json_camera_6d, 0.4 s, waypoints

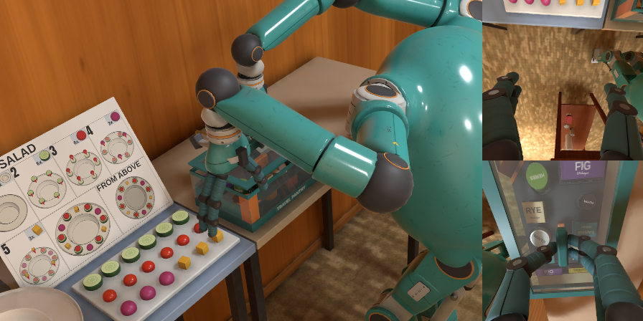R 37 -49 1548, 10 83 55, -73 -32 60, 10, tips 0 -14 145, 12 13 147, -12 13 146. L -9 80 1169, 12 83 55, 67 -48 57, 126, tips 0 75 145, 12 -74 147, -12 -74 147. Base. Camera 960, -12 -83 -55
{"right": {"position": [0.037, -0.049, 1.548], "rotation": [-0.672, 0.466, -0.576, -0.734, -0.316, 0.601], "gripper": 0.010, "thumb": [0.000, -0.014, 0.145], "index": [0.012, 0.013, 0.147], "middle": [-0.012, 0.013, 0.146]}, "left": {"position": [-0.009, 0.080, 1.169], "rotation": [-0.734, -0.296, 0.611, 0.668, -0.477, 0.572], "gripper": 0.126, "thumb": [0.000, 0.075, 0.145], "index": [0.012, -0.074, 0.147], "middle": [-0.012, -0.074, 0.147]}, "base": [0.000, 0.000, 0.000]}

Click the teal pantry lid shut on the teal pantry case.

{"right": {"position": [0.037, -0.047, 1.549], "rotation": [-0.675, 0.462, -0.576, -0.732, -0.321, 0.600], "gripper": 0.000, "thumb": [0.000, 0.010, 0.132], "index": [0.012, -0.007, 0.138], "middle": [-0.012, -0.005, 0.138]}, "left": {"position": [-0.009, 0.080, 1.169], "rotation": [-0.735, -0.296, 0.611, 0.668, -0.477, 0.572], "gripper": 0.126, "thumb": [0.000, 0.075, 0.145], "index": [0.012, -0.074, 0.147], "middle": [-0.012, -0.074, 0.147]}, "base": [0.000, 0.000, 0.000]}
